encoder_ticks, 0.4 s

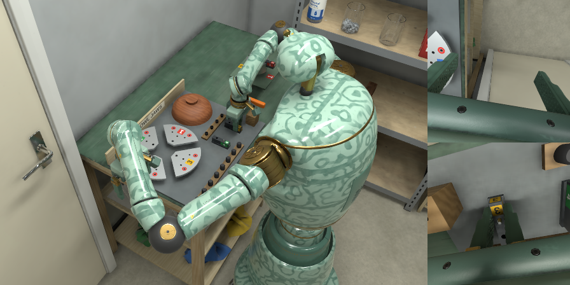R joints 103 29 -106 125 110 -92 119, 374 -89 31, 0 0 -100, -9 100 0, 15. L joints 63 75 -32 113 149 -148 94, 422 420 168, -1 0 -100, -1 100 0, 110. Torso joints 251. Base. Camera -203 908 1178, 38 -56 -74, -81 -59 2
3223,2380,841,3472,3296,1005,3400,15,2765,2899,1684,3329,3748,361,3113,110,251,0,0,2048

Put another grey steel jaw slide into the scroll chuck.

3262,2387,856,3486,3345,993,3385,0,2765,2900,1685,3330,3748,361,3113,110,251,0,0,2048
